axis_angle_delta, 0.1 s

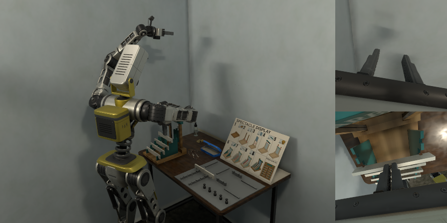R 432 4 163, 1 0 -100, -39 -92 0, 5. L 539 -8 848, 90 -39 -17, -40 -92 0, 48. Base. Camera -1162 -1115 1018, 78 53 -33, 55 -84 -6

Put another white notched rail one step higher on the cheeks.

right position: 0.0 0.0 -0.3; rotation: 0.25 0.97 0.05 0.4; gripper: 0.0
left position: 0.0 0.0 0.0
base: 0.0 0.0 0.0
